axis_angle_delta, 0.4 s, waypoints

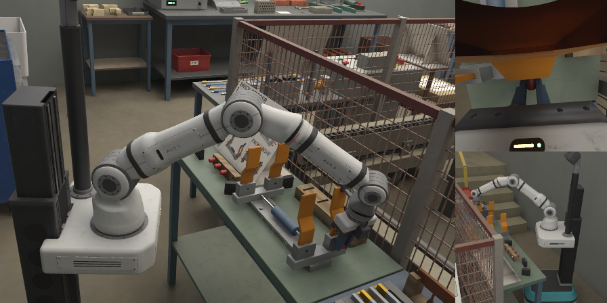R 692 -114 898, -8 20 -98, 92 39 0, 16. Base. Camera 236 -1028 1657, 10 88 -46, 99 -7 9

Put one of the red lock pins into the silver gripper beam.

position: -0.1 0.1 0.1; rotation: 0.97 0.07 -0.22 0.1; gripper: 3.2
base: 0.0 0.0 0.0
